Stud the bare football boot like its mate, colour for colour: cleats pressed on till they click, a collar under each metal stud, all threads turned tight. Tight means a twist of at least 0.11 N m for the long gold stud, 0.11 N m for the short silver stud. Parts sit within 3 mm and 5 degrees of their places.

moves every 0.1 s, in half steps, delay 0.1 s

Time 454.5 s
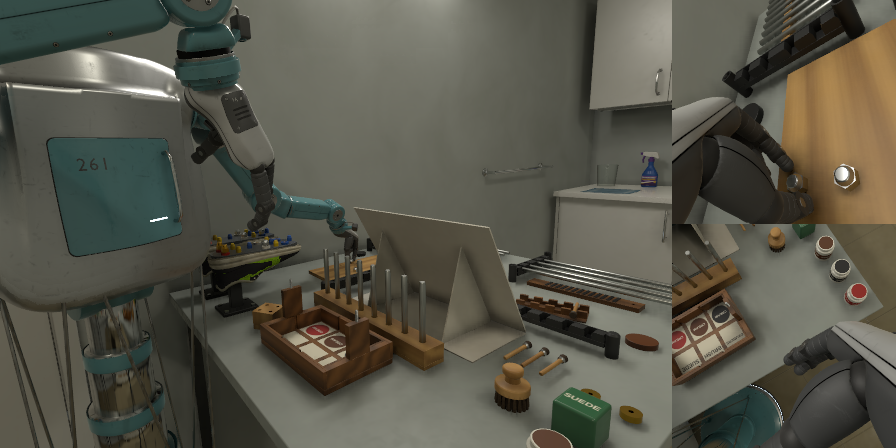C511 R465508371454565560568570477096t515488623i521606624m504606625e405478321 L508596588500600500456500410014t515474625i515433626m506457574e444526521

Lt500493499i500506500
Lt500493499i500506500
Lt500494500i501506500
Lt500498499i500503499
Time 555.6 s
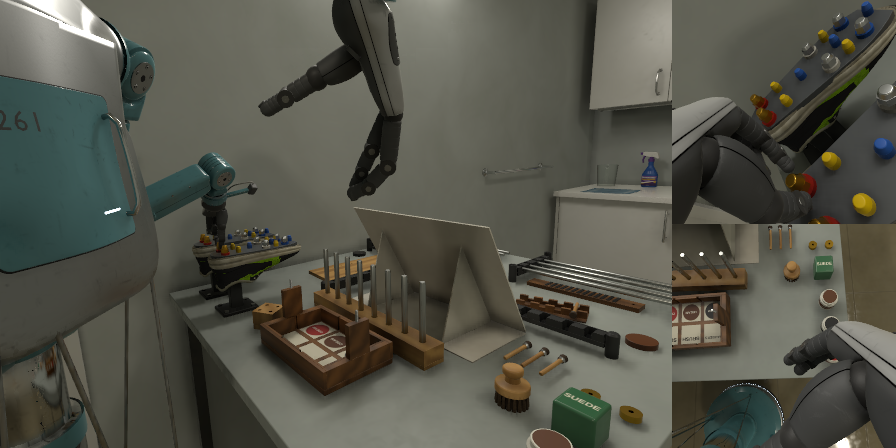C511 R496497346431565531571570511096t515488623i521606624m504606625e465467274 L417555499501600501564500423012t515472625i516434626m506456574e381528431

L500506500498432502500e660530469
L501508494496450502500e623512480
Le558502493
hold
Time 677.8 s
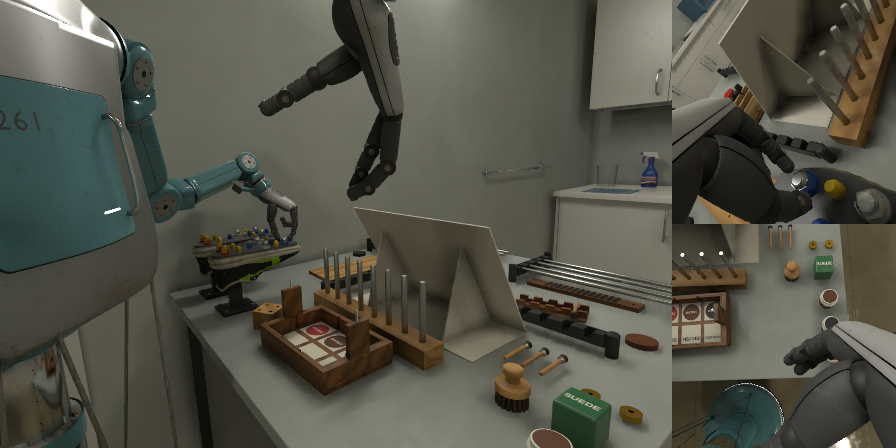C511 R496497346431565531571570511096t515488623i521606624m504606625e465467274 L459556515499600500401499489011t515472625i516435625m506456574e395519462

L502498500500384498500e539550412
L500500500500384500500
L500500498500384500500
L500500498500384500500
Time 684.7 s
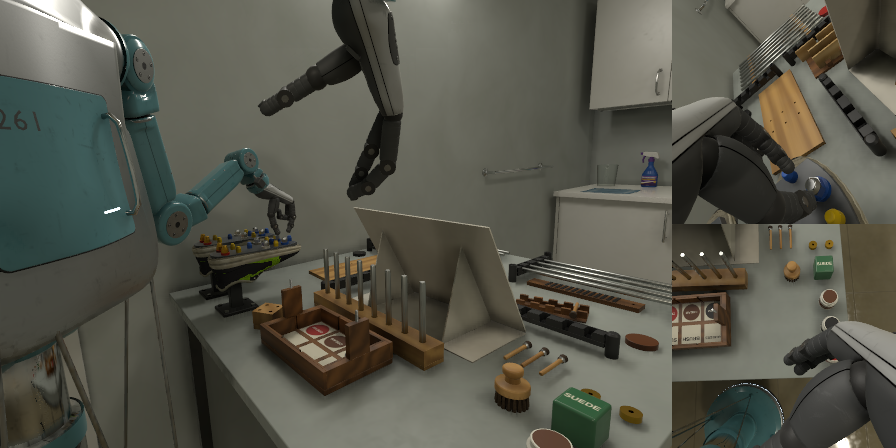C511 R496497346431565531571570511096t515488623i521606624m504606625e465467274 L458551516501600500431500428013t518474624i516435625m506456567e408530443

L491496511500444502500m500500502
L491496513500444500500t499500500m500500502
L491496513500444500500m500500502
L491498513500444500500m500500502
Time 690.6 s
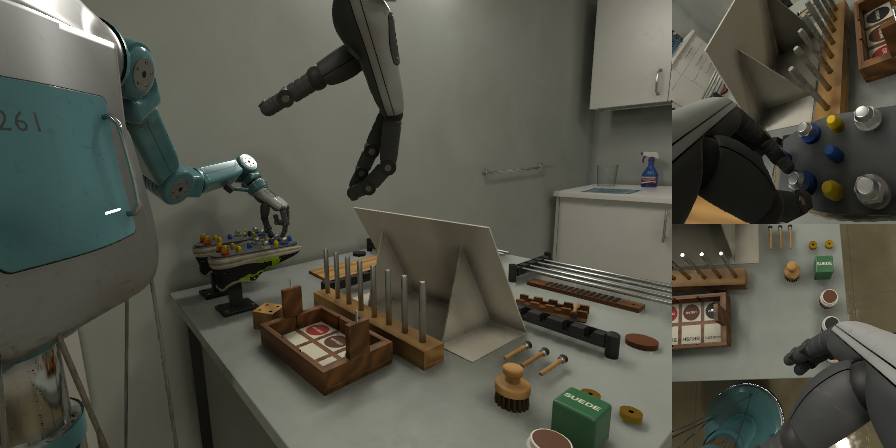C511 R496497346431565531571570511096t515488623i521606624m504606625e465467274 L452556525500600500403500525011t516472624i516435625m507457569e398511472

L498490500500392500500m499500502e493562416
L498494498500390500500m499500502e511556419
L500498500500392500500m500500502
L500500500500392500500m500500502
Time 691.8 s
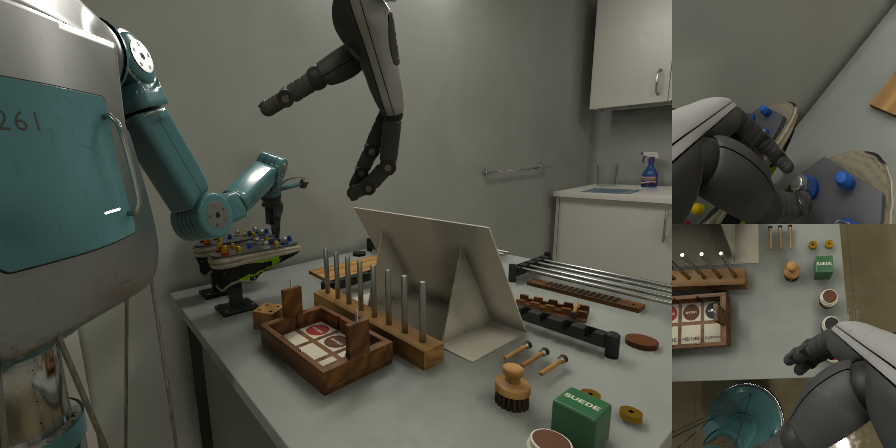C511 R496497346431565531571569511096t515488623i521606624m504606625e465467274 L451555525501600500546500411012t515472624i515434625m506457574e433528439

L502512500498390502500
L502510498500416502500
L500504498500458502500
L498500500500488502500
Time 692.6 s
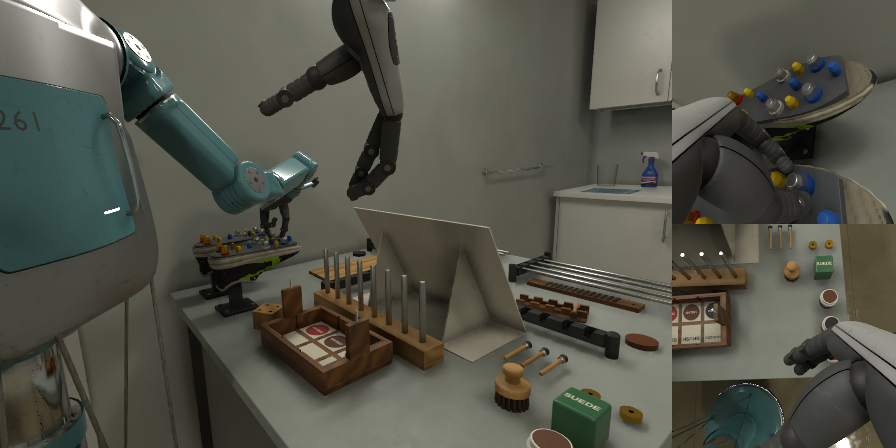C511 R496497346431565531571570511096t515488623i521606624m504606625e465467274 L451556524500600500595500469012t515472624i515434625m506457574e449515449

L502502500500488500500
L502502500500478500500t500497500i501503500
L502500500500482500500t500495500i501505500
hold
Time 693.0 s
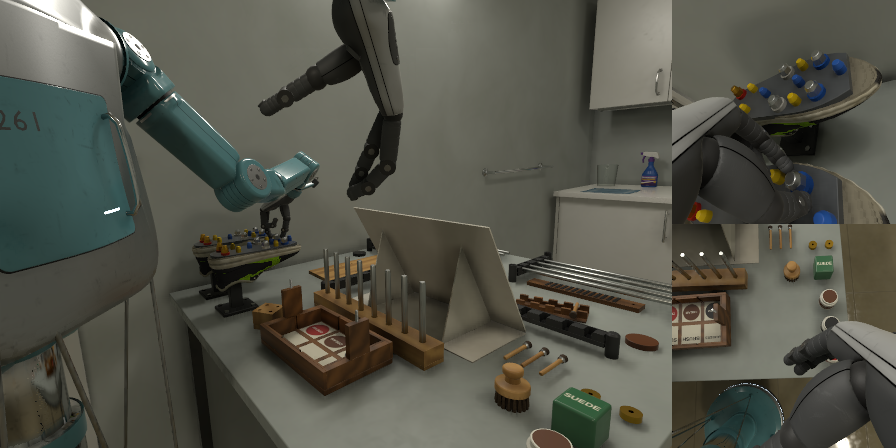C511 R496497346431565531571570511096t515488623i521606624m504606625e465467274 L452557525500600500597500477011t515472624i515434625m506457574e450514450

Lt500496500i500505500
Lt500496500i499500500
Lt499500500i500501500
Lt500493497i501509497m500500499
Lt501485495i503517494m500500497
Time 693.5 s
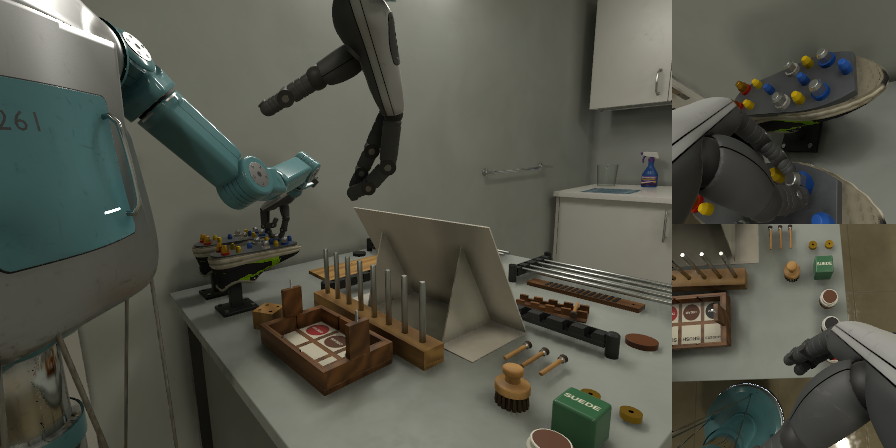C511 R496497346431565531571570511096t515488623i521606624m504606625e465467274 L452557524500600500598500480005t515467625i515438626m506457574e450513451

L500500500500508500500t502480493i504521492
L500500500500546500500m500500497
L500500502500586498500m500500497
L498500502500608500500m500500497e427568442
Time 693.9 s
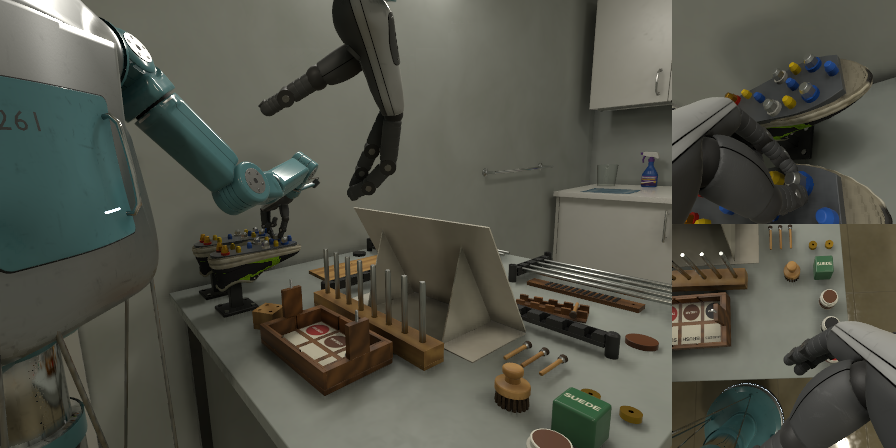C511 R496497346431565531571570511096t515488623i521606624m504606625e465467274 L452557524500600500591500459002t514465624i518440625m506457570e448516448

L498500502500612500500t504481493m500500497
L500500504500612500500
L500500504500612500500m500500497e401536486
L500500504500612500500
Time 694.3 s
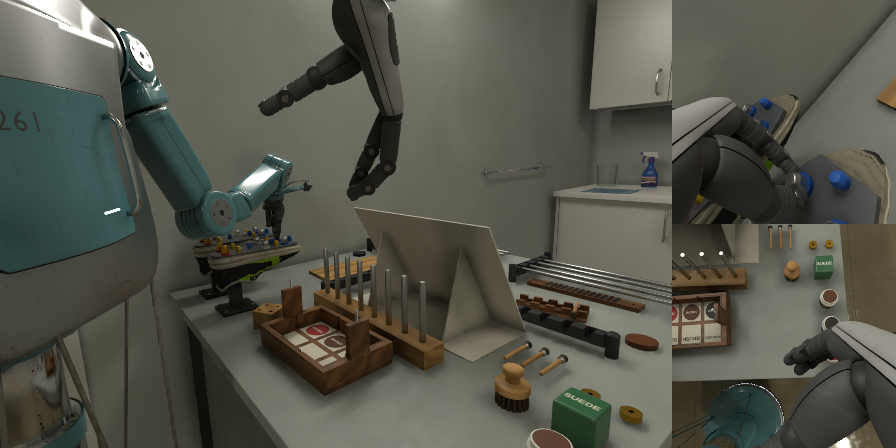C511 R496497346431565531571570511096t515488623i521606624m504606625e465467274 L451557525500600500534500406002t514466624i518441625m506457567e432528438

L500500504500614498500m500500497
L500500504500614498500
L502500504500612498500
L502500504498612498500t504480492m500499499
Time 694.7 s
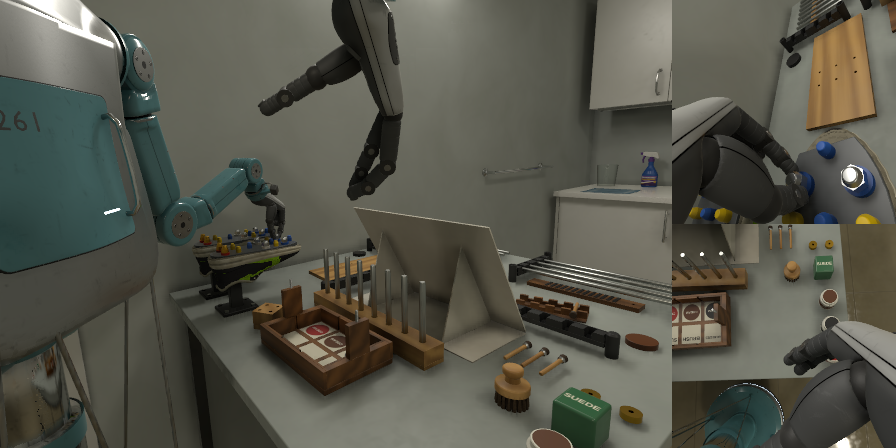C511 R496497346431565531571570511096t515488623i521606624m504606625e465467274 L451557525499600500455500411002t515466624i518441625m506457564e410531442

L502500504498612498500
L502500504498612498500
L504500504498612500500e487440587
L504500502498612500500
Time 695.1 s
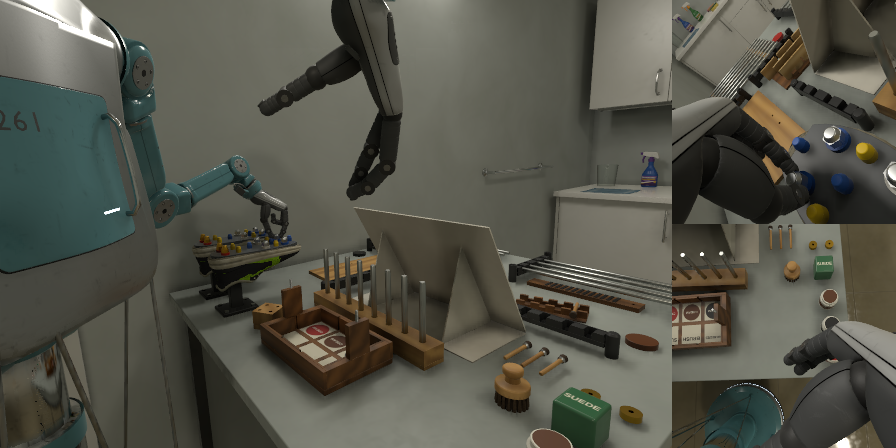C511 R496497346431565531571570511096t515488623i521606624m504606625e465467274 L451557525500600500404500471003t516466624i518441625m506456563e395522458

L504500502498606498500t503484495i501514495
L502500502498568498500t501494499i500504499
Lt499500500i500499500
L500500500500504500500t498501500i500498500
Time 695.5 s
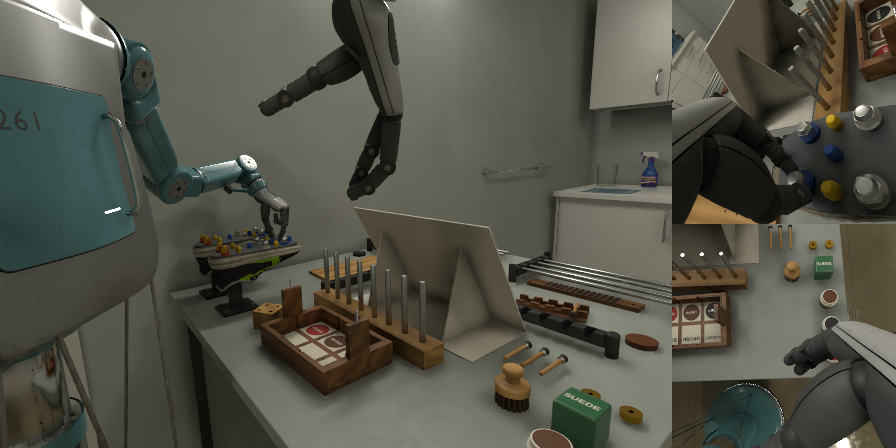C511 R496497346431565531571570511096t515488623i521606624m504606625e465467274 L452557525501600500405501531004t518468624i518441625m506456563e398510473

Lt498501500i500498500
L500500502t499501500i500498500
Lt499503499i500497500
hold
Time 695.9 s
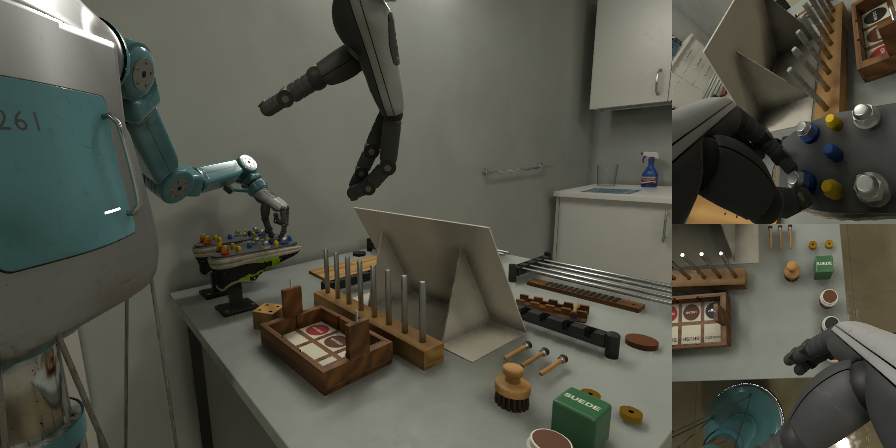C511 R496497346431565531571570511096t515488623i521606624m504606625e465467274 L452557526501600500405501531008t516470625i518438625m506456563e398510474

Lm500500502
Li499499500m500501506
L500500500500492502500t499500501i498499500m500502507
L500498500500456502500i498499500m500501507
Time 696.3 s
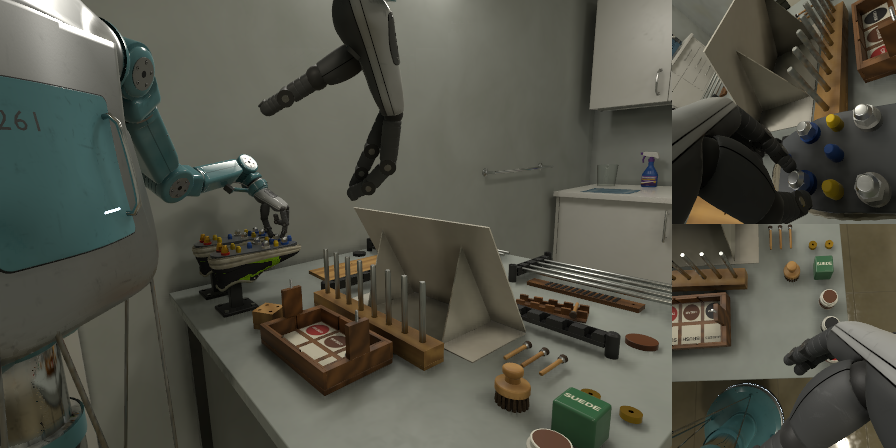C511 R496497346431565531571570511096t515488623i521606624m504606625e465467274 L452557526500600500405500530011t516472624i517436625m506457567e399510474

L498496500500418500500m500499505
L498494498500396500500e479564419
L498494498500392500500
L500498500500390498500m500500501e521554420
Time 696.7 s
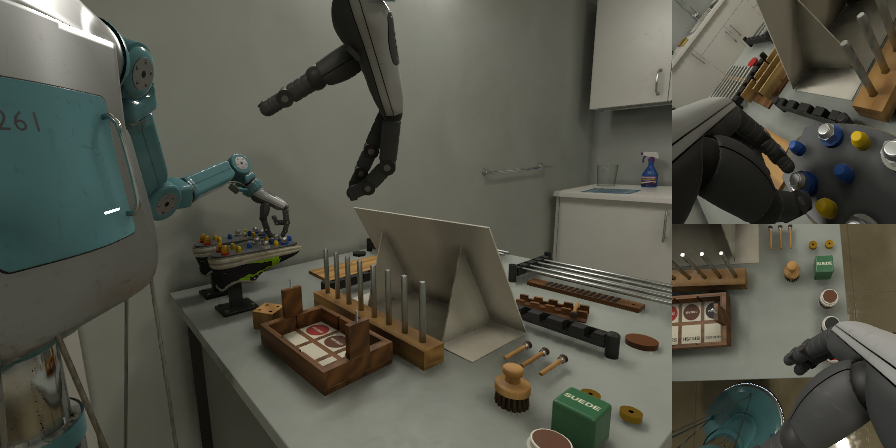C511 R496497346431565531571570511096t515488623i521606624m504606625e465467274 L452556525499600500404499473011t515472625i516435625m506456573e394518463

L500500500500390498500m500500501
L500500498500392500500
L500500498500392500500
L500500498500390500500
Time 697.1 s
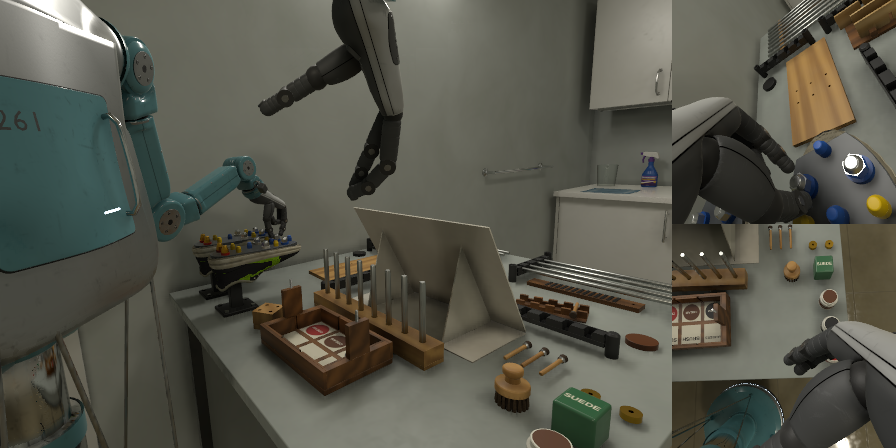C511 R496497346431565531571570511096t515488623i521606624m504606625e465467274 L451555525500600500451500413011t515472625i516435625m506456574e402528448

L500500498500390502500
L502500498500392502500
L502502498498392502500
L502504498498390502500
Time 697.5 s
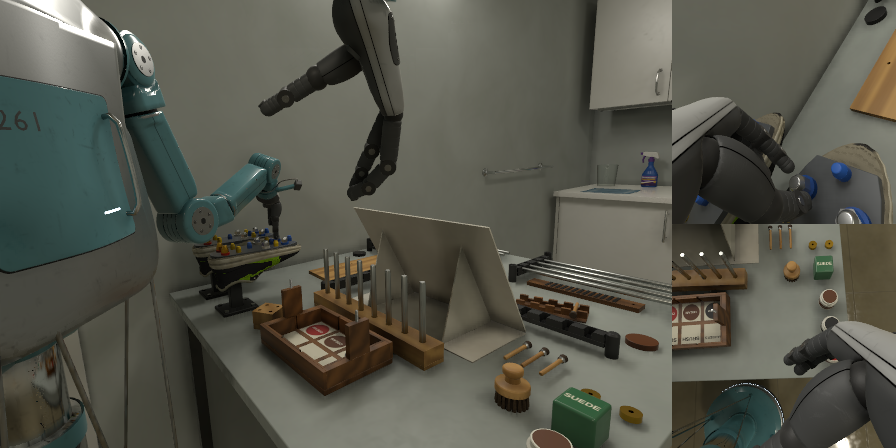C511 R496497346431565531571570511096t515488623i521606624m504606625e465467274 L451555525501600500527500404011t515472625i516435625m506456574e422530440

L502504498498390502500
L502506498498392502500
L502506500500400502500
L502504500500434502500
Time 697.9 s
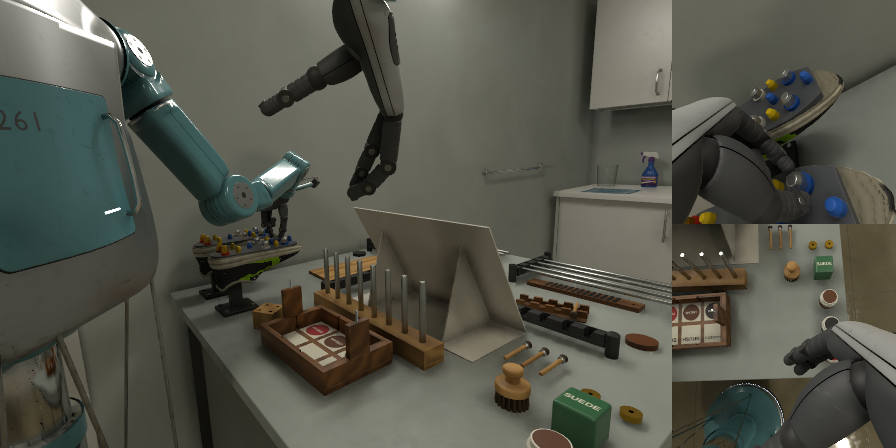C511 R496497346431565531571569511096t515488623i521606624m504606625e465467274 L452556524501600500587499451011t515472625i516435625m506456574e443521444

hold
hold
hold
hold
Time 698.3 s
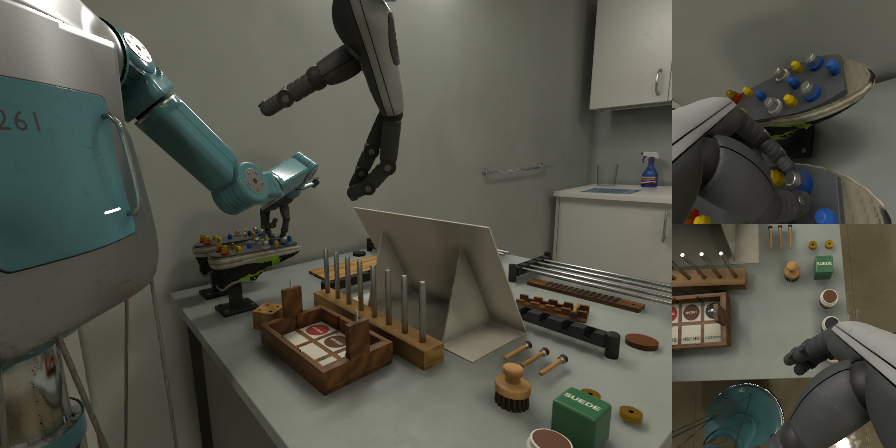C511 R496497346431565531571570511096t515488623i521606624m504606625e465467274 L452557524500600500595500469011t515472625i516435625m506456574e448516449

Lt500494500i500505500
hold
Lt500494500i500505500
Lt500494500i500501500
Lt500495498i500506498
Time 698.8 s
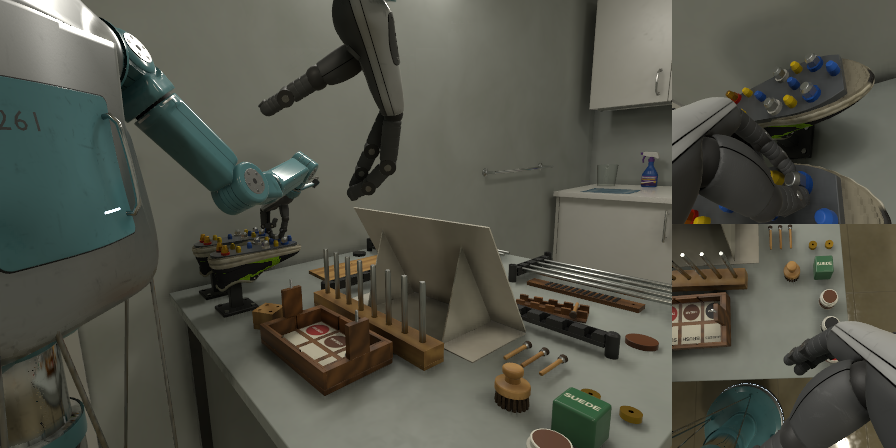C511 R496497346431565531571570511096t515488623i521606624m504606625e465467274 L452557524500600500595500469005t515467625i516438626m506456574e448516449

L500500500t501488495i502513495m500500497
Lt502481492i504521492
Lt502480492i504521492m500500497
L500498500500522500500i503520492m500500497
L498500502500564500500m500500497e457544465
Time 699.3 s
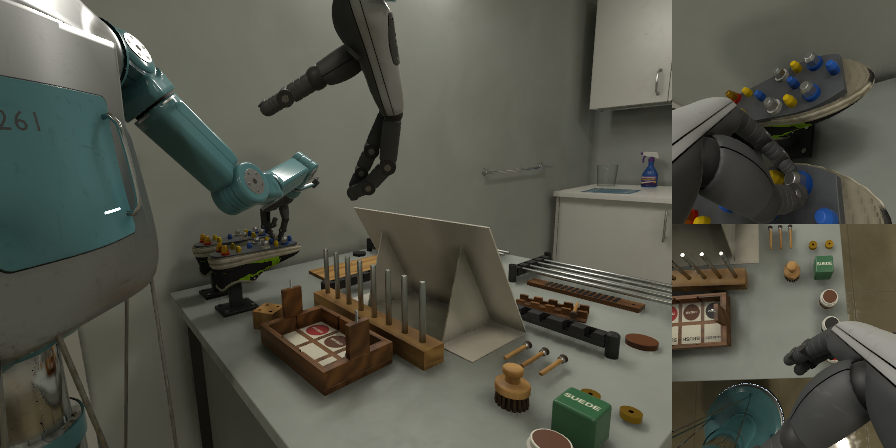C511 R496497346431565531571570511096t515488623i521606624m504606625e465467274 L452557524500600500595500469002t515465624i517440625m506456571e448516449

L498500502500596500500m500500497
L498498502500608500500m500500497
L498498502500610500500e407546470
L498500504502610500500m500500497
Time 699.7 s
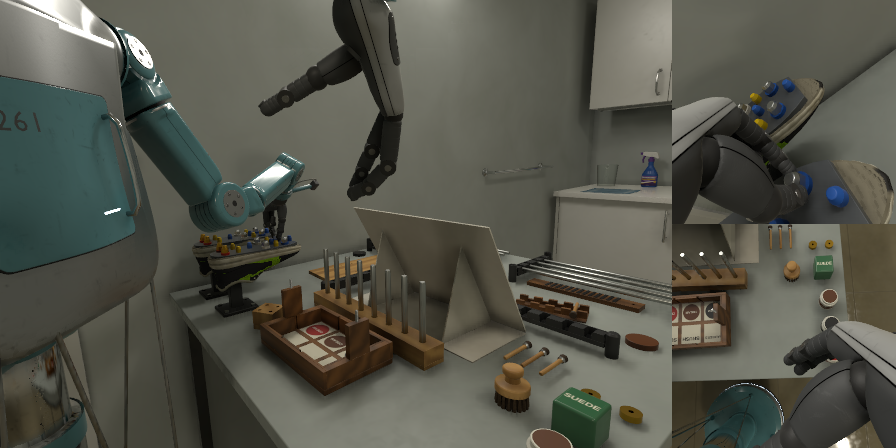C511 R496497346431565531571570511096t515488623i521606624m504606625e465467274 L452557525500600499562500422002t515466624i516440625m507456567e436526441

L498500504502608500500
L498498504500608498500i503518493m500500497
L500498504498608498500
L500498506500610500500
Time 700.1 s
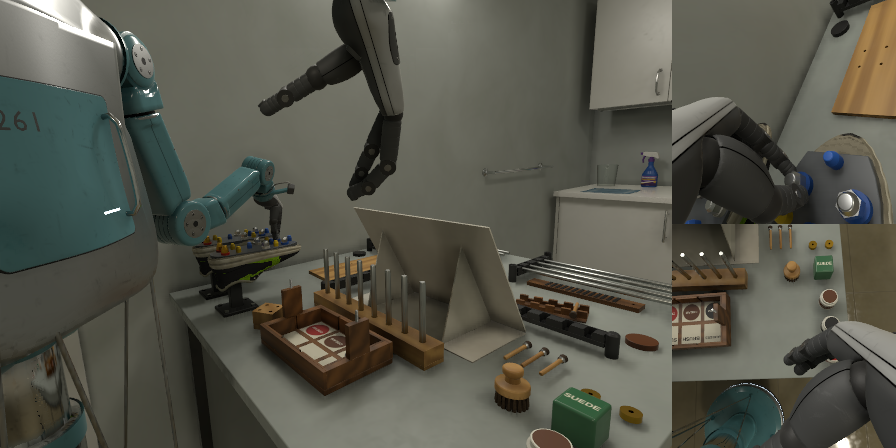C511 R496497346431565531571570511096t515488623i521606624m504606625e465467274 L451557525499600500488500401003t515466624i516441625m507456564e415531440

L500498504500610498500
L500498504500608498500
L502500506498608498500
L502498504498608498500e477442586
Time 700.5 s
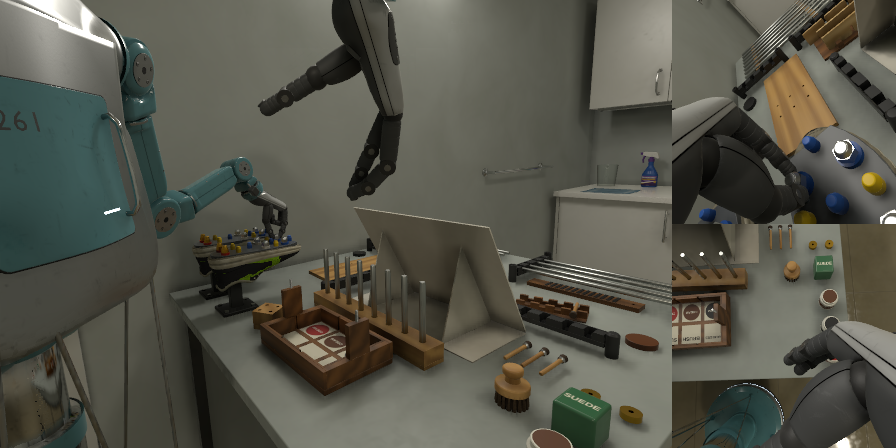C511 R496497346431565531571570511096t515488623i521606624m504606625e465467274 L451557525499600500421500438003t515466624i516441625m507456563e397526452

L502498504498608498500
L504500504500610498500
L504498504500586498500t501489497i502509497
L502496504498544500500t499500500i500499500
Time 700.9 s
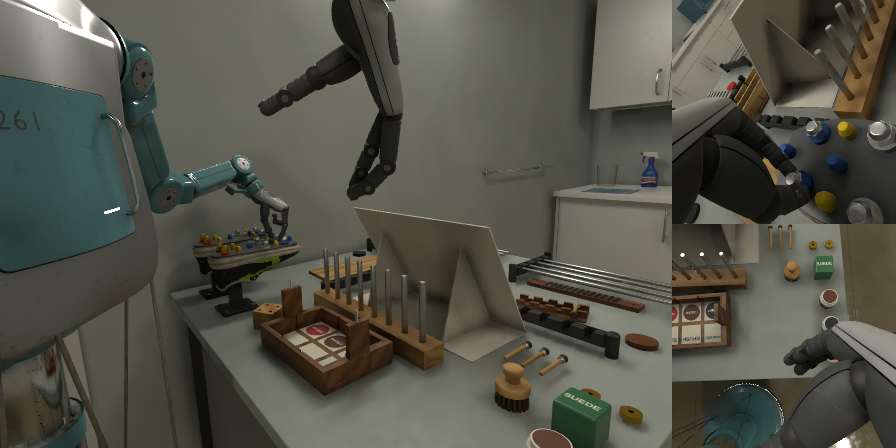C511 R496497346431565531571569511096t515488623i521606624m504606625e465467274 L452557525500600500401500512003t516467624i516441625m507456563e395513470

Lt499501500
L502498502t498501500i499499500
Lt499501500i500498500
Lt499502500i500497500
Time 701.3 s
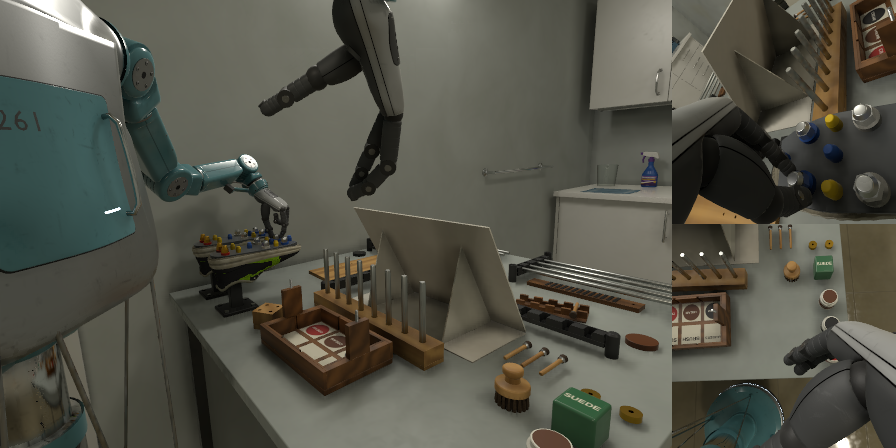C511 R496497346431565531571570511096t515488623i521606624m504606625e465467274 L452557525500600500405500531007t516469625i515439625m507456563e398509474

Lt499502499
Lt499502499
hold
Li500499500m500500503
L500498500500476500500m500501507
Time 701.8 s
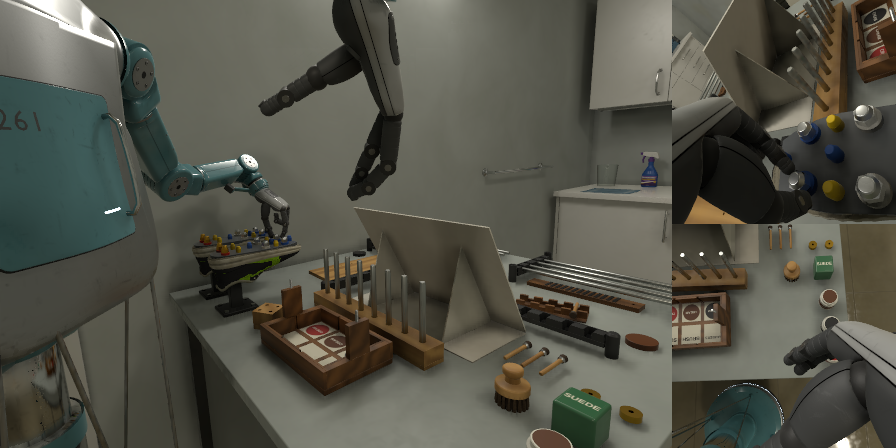C511 R496497346431565531571570511096t515488623i521606624m504606625e465467274 L452557525500600500405500531010t516472624i516436625m507456563e398509474

L498492500500434500500i500499500m500501504e474546448
L496492498500404500500m500500506e470562424
L498492498502394500500i500499500m500500505e483560419
L498494500500392500500e503554421
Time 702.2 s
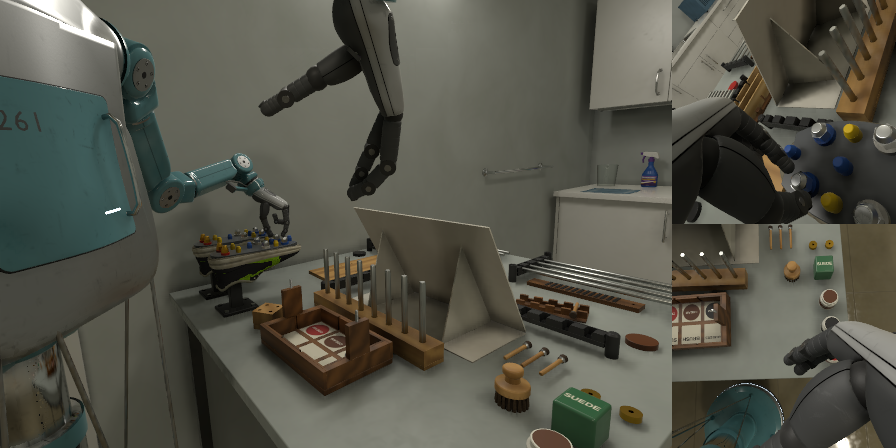C511 R496497346431565531571570511096t515488623i521606624m504606625e465467274 L452556526500600500400500492011t516472624i516435625m507457569e394516466

L500498500500390498500
L500500500500390500500m499499502
L500500498500392500500
L500500498500392500500
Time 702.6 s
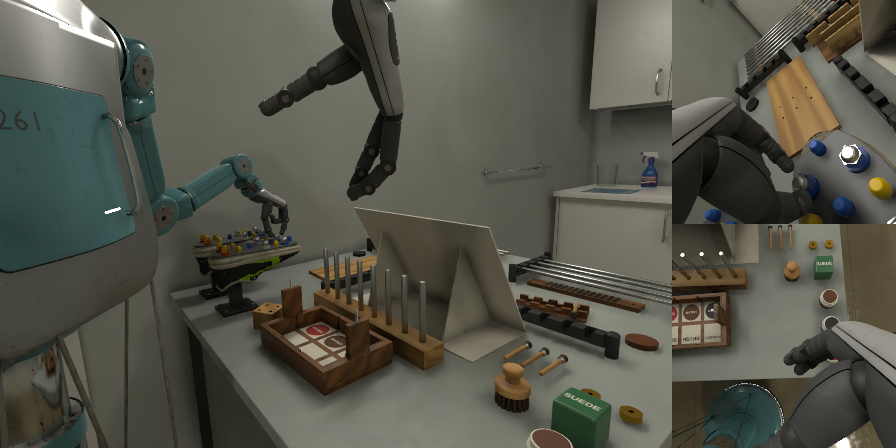C511 R496497346431565531571570511096t515488623i521606624m504606625e465467274 L451555525500600500435500424011t515472624i516434625m506457573e398527450

L500502498500390502500i499500500
L500500498500390502500
L500500498500390502500
L502502498498392502500
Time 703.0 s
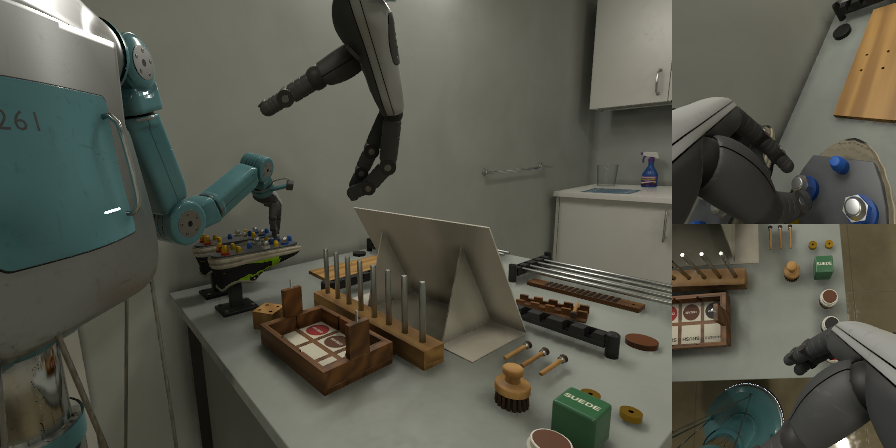C511 R496497346431565531571570511096t515488623i521606624m504606625e465467274 L451555525501600500508500400012t515472624i515434625m506456574e417530441

L502504500498392502500
L502508500498392502500
L502512498498390502500
L502510498500414502500
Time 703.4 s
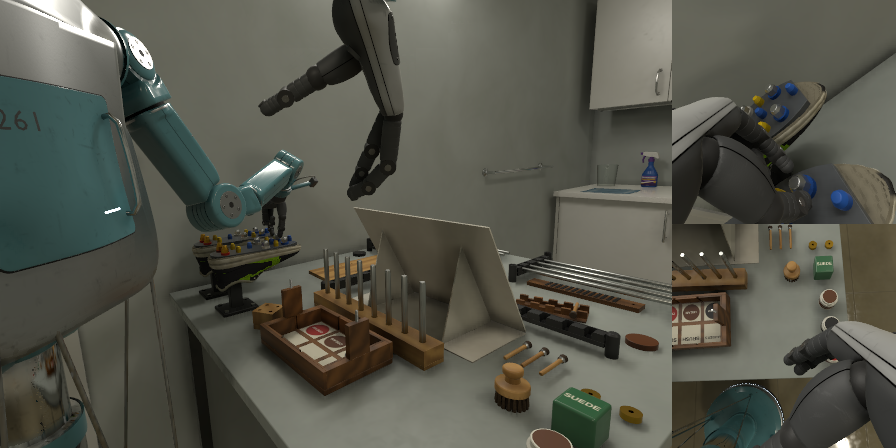C511 R496497346431565531571569511096t515488623i521606624m504606625e465467274 L451556525501600500576499435012t515472624i515434625m506456574e439523444

L500504500500456502500
L498500500500488502500
hold
hold
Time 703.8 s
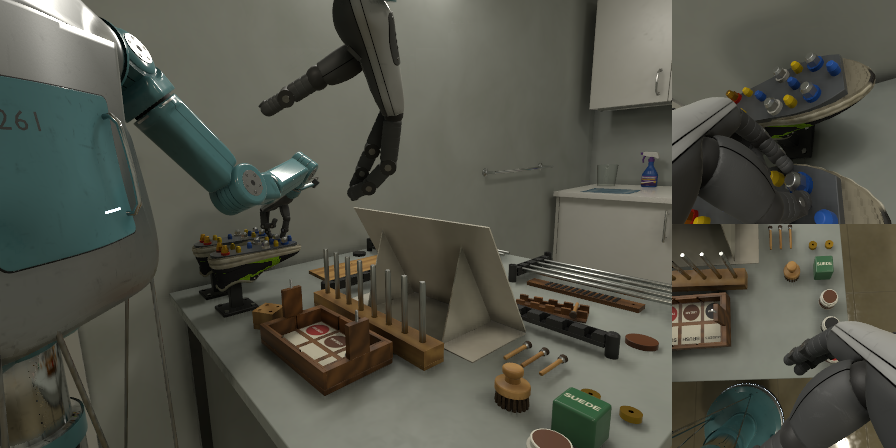C511 R496497346431565531571570511096t515488623i521606624m504606625e465467274 L451557525500600500595500470012t515472624i515434625m506456574e447516450

L502502500500488500500
L502502500500476500500t500499500i500502500
L500500500500482500500t499497500i500504500
Li500505500
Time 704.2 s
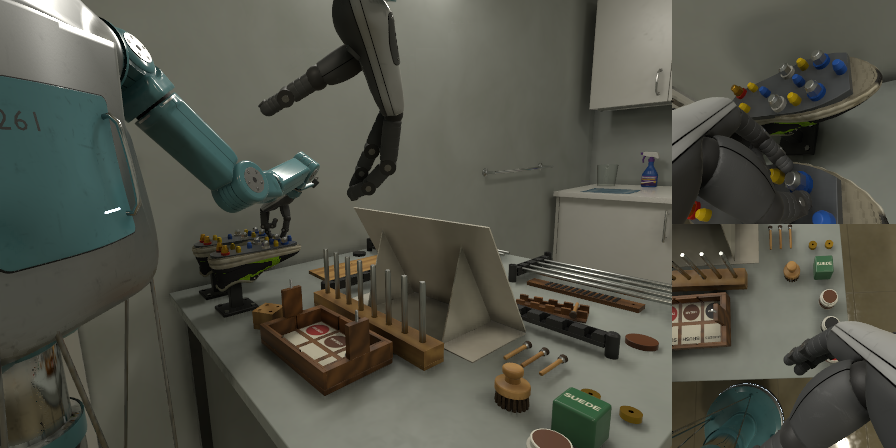C511 R496497346431565531571570511096t515488623i521606624m504606625e465467274 L452557525500600500597500478012t515472624i515434625m506456574e448514451

Lt500497501i501505500
Lt500497501i500505500
Lt500497500i500501500
Lt500495500i500499500
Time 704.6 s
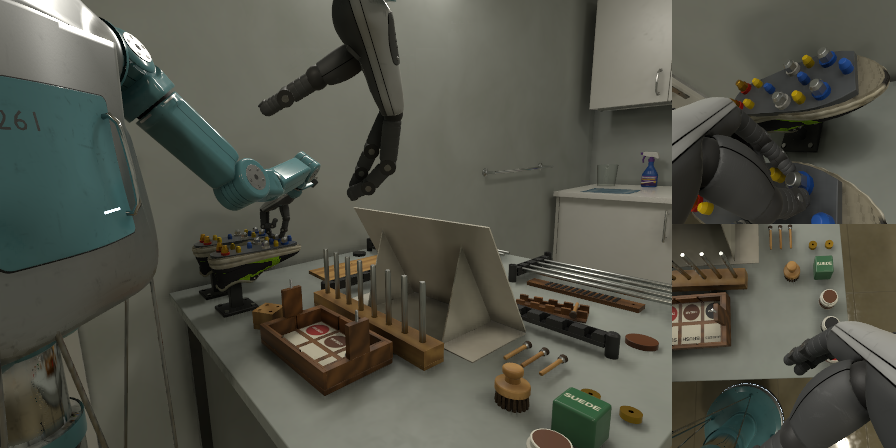C511 R496497346431565531571570511096t515488623i521606624m504606625e465467274 L452557524500600500598500480006t515468625i516439626m506456574e448514452

Lt501495498i501506498m500500499
Lt501488496i502515495m500500497
Lt502481493i504522492
L500500500500506500500t502480493i504522492m500500497
L500500502500544500500m500500497
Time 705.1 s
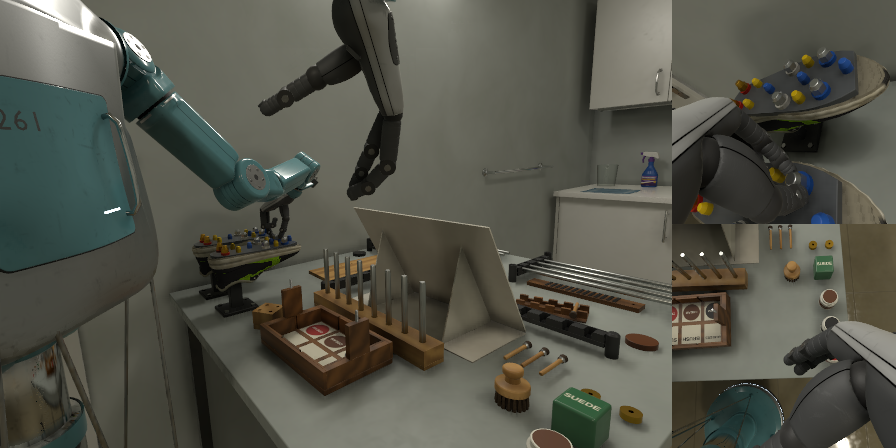C511 R496497346431565531571570511096t515488623i521606624m504606625e465467274 L451557524500600500598500480003t515466624i517441625m506456572e448514452

L500500502500586500500m500500497e444560453
L500500502500608500500t504480493m500500497
L500502502500612500500m500500497
L500502502500614500500
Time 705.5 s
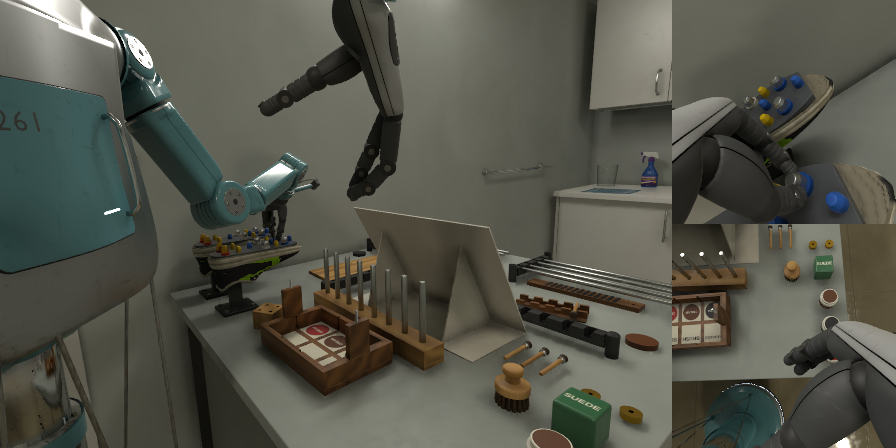C511 R496497346431565531571570511096t515488623i521606624m504606625e465467274 L451557525500600500569500428003t514466624i517441626m506456568e438523444

L500500502500614500500t505480492m500500497e395532489
L500500502500612500500
L500502504498612498500m500500497
L502502504498612498500
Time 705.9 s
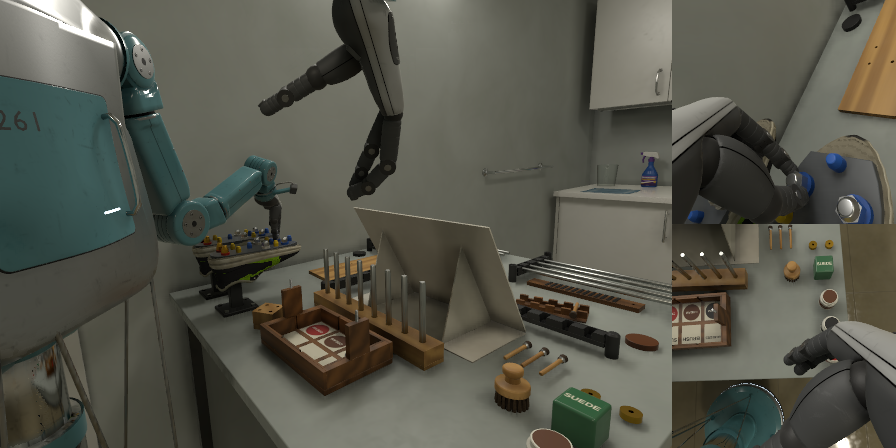C511 R496497346431565531571570511096t515488623i521606624m504606625e465467274 L451557525499600501495500400003t515467624i517441626m506456565e417531440

L502500502498614498500
L502500502500614498500
L502500502498612498500
L504500502498612500500
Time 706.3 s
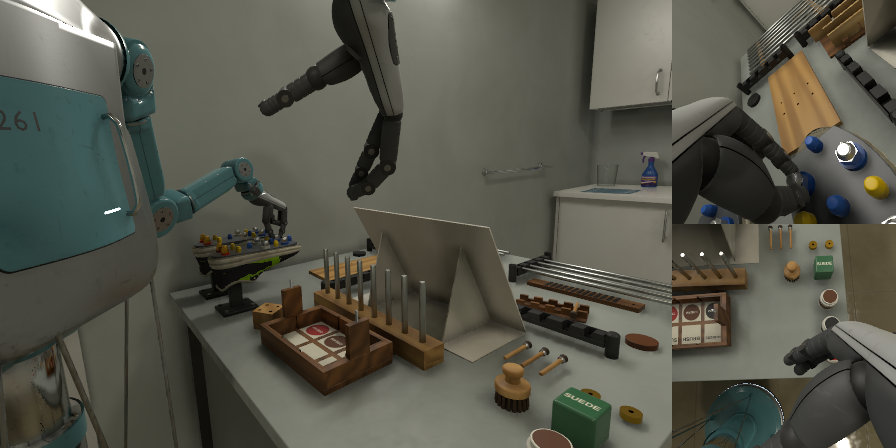C511 R496497346431565531571570511096t515488623i521606624m504606625e465467274 L451557525500600501423500436003t516467624i517442626m506456563e397526451

L504500502498612500500e493440585
L504500500498614498500
L504500500498606498500t502484495i501514494
L502500500498568500500t500494499i500505499
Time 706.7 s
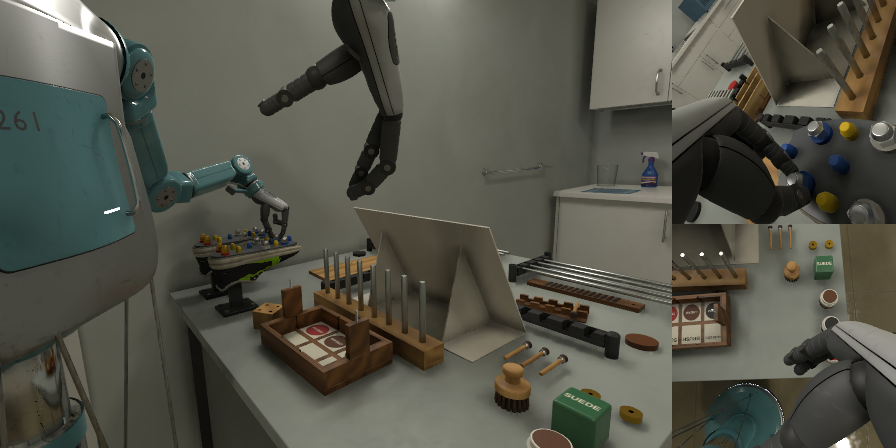C511 R496497346431565531571569511096t515488623i521606624m504606625e465467274 L452557525500600500401500511003t516467624i517442625m506456563e393514468

L500500500500526500500t499500500i500499500
L500500500t499501500i501499500
Lt499501500i501498500
Lt499502500i500498500
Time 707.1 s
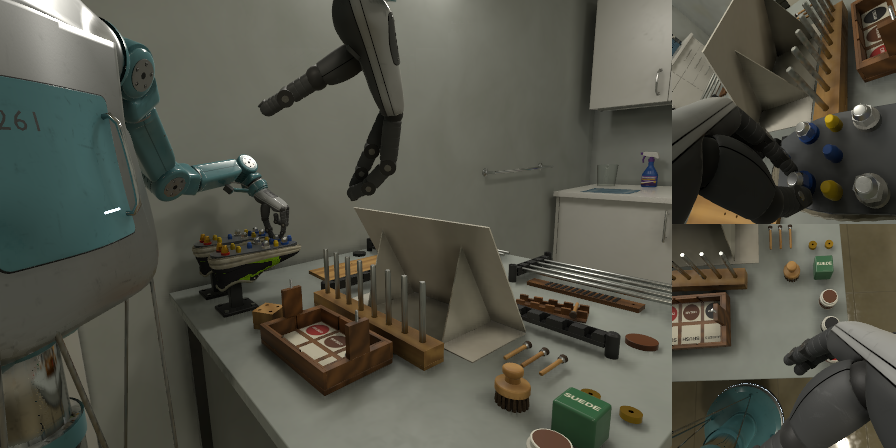C511 R496497346431565531571570511096t515488623i521606624m504606625e465467274 L452557525501600501405500531007t517469625i517440626m506456563e396508474

Lt499504500i500495500m500500502
Li499495500m500501506
Lt499502500i498497500m500500506
Lt499500500m500500506
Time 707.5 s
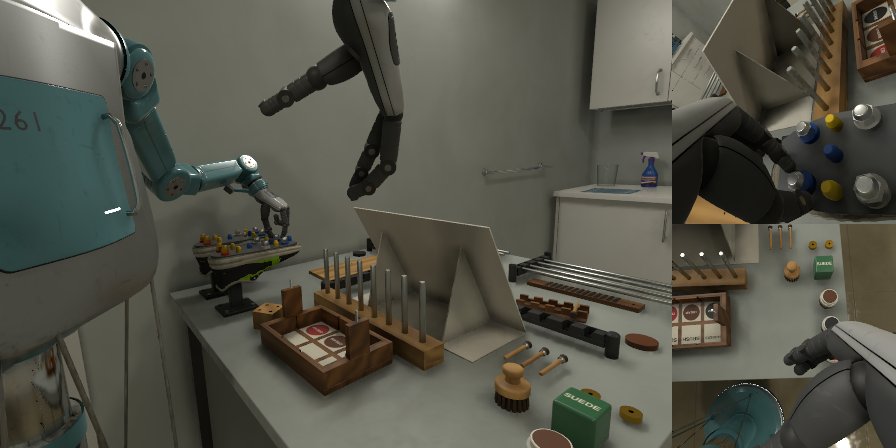C511 R496497346431565531571570511096t515488623i521606624m504606625e465467274 L452557525500600500405500531012t516473625i517435626m506457567e396508474

L500498500500494500500m500500505
L500494500500458500500
L498492500498416502500m500500502
L496490500500394500500m500500502e472560424
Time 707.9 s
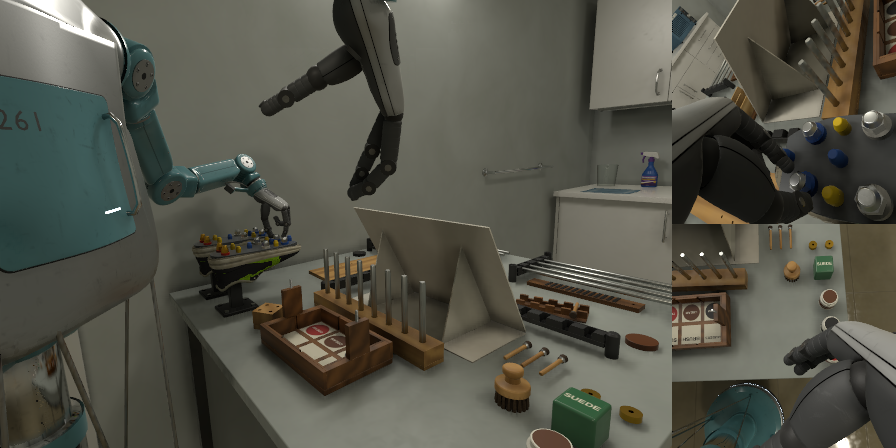C511 R496497347431565531571570511096t515488623i521606624m504606625e465467274 L452556525500600500401500511012t515473625i515434626m506457573e395510472

L498492500500392498500e491560420
L500498498500392498500e514556423
L500500500500392500500
L500500500500390500500
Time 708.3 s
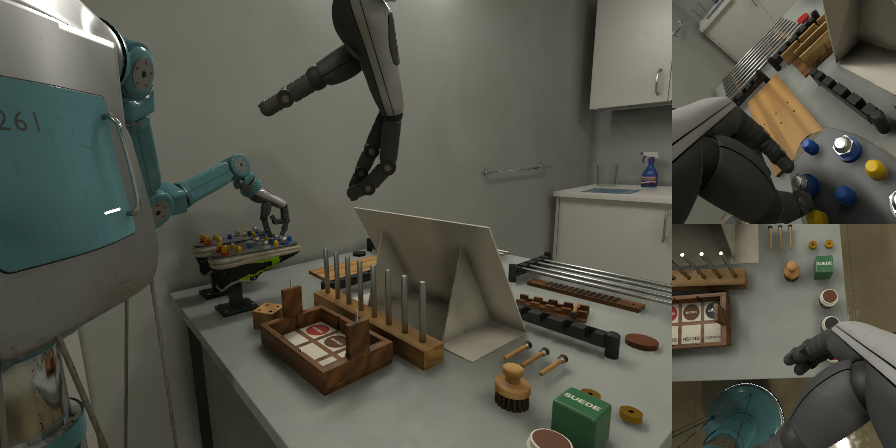C511 R496497346431565531571570511096t515488623i521606624m504606625e465467274 L452555525500600500421500438012t515473625i515434626m506457574e392522456

L500500498500390500500
L500500498500390500500
L500500498500390502500
L500502498500392502500
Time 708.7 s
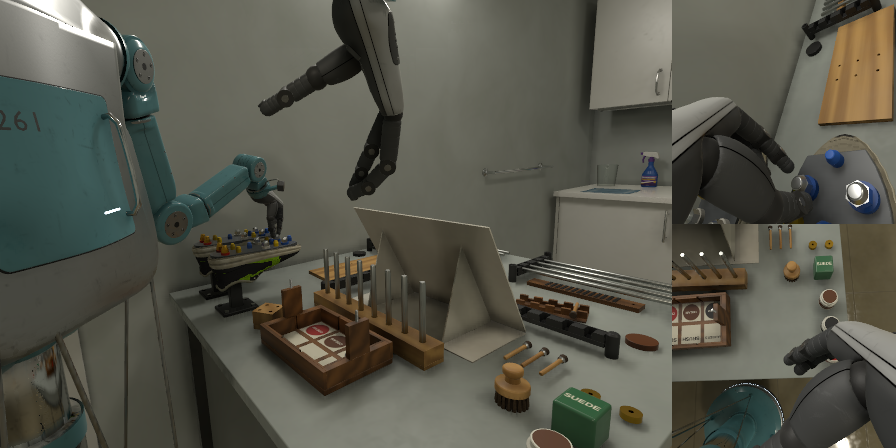C511 R496497346431565531571570511096t515488623i521606624m504606625e465467274 L451555525501600500489500401012t515473625i515434626m506457574e407530445

L502502498500392502500
L502502498498390502500
L502504498498390502500
L502510498498392502500
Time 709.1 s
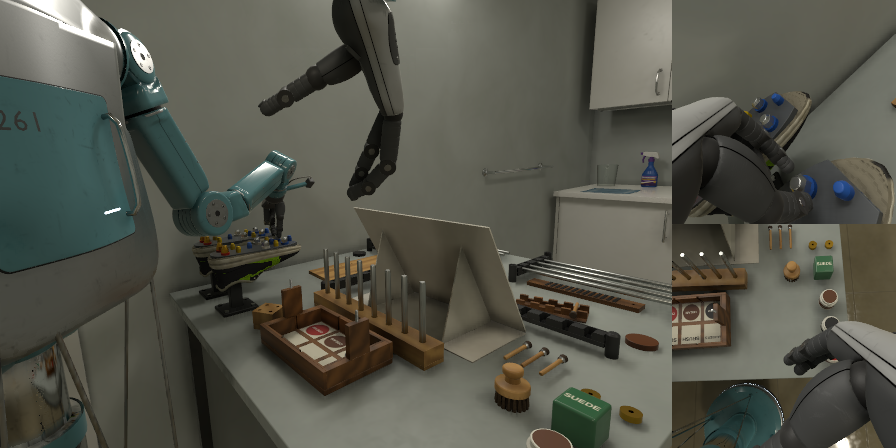C511 R496497346431565531571569511096t515488623i521606624m504606625e465467274 L451555525501600500562499422012t515473625i515434626m506457574e429527442

L502512500498398502500
L500508500498434502500
hold
hold
